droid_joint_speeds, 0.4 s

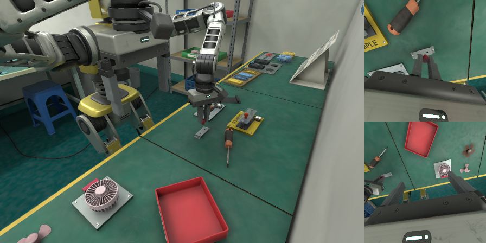R joints 119 50 -94 88 -71 108 -136, 453 -273 314, 0 0 -100, -7 -100 0, 110. L joints 105 16 -116 95 -77 67 -140, 433 35 81, 1 0 -100, -54 -84 0, 15. Torso joints 375. Base. Camera 709 -515 485, -46 68 -56, 83 55 -1

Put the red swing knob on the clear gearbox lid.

[0.00, 0.00, 0.00, 0.00, 0.00, 0.00, 0.00, 0.00, 0.25, 0.79, -0.16, 0.78, -0.17, 0.00, -0.03, 1.00, -0.001, 0.000, 0.000, 0.000]
